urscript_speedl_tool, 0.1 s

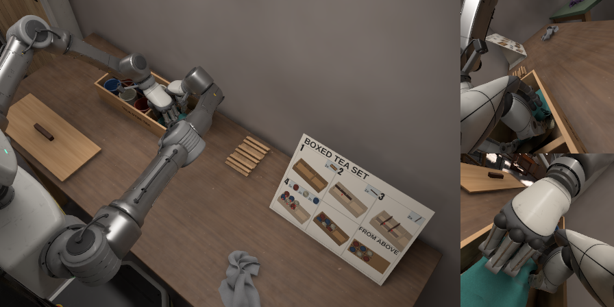R -226 1240 1061, -1 100 1, -79 -2 61, 31, tips 15 27 134, 25 74 135, 7 75 135, -12 75 131. L -274 1239 997, 1 100 -1, -79 2 61, 32, tips 15 -27 134, 25 -75 136, 6 -75 136, -11 -75 131. Base. Camera 1300, -2 83 56, 100 2 0

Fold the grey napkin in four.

speedl(in_tool([0.001, 0.005, -0.040, 0.00, 0.00, 0.00]), a=5) # right
rq_move(179) # right
set_thumb([0.000, 0.000, 0.000]) # right
set_index([0.000, 0.000, 0.000]) # right
set_middle([0.000, 0.000, 0.000]) # right
set_ring([0.000, 0.000, 0.000]) # right
speedl(in_tool([0.000, 0.004, -0.041, 0.00, 0.00, 0.00]), a=5) # left
rq_move(176) # left
set_thumb([0.000, 0.000, 0.000]) # left
set_index([0.000, 0.000, 0.000]) # left
set_middle([0.000, 0.000, 0.000]) # left
set_ring([0.000, 0.000, 0.000]) # left
set_base([0.000, 0.000, 0.00])
